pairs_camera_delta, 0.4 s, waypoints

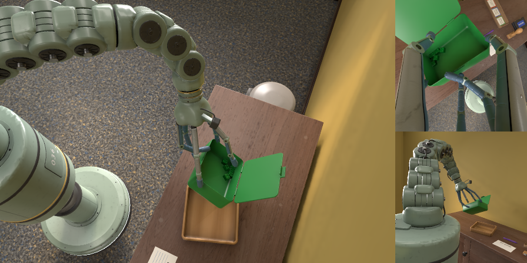R 5 77 840, 11 82 57, -95 -8 30, 81, tips 0 -100 191, 89 -29 193, -17 -23 158, -6 9 192, -90 -29 193. Camera 1785, -3 -41 -91

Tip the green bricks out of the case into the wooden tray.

position x=-43 y=+66 z=-42 rotation rx=-8.7 ry=-15.0 rz=-1.2 grip=-2 thumb thumb_x=+0 thumb_y=+0 thumb_z=+0 index index_x=-20 index_y=+7 index_z=+4 middle middle_x=+0 middle_y=+0 middle_z=+0 ring ring_x=+2 ring_y=-3 ring_z=-1 little little_x=+20 little_y=+7 little_z=+5
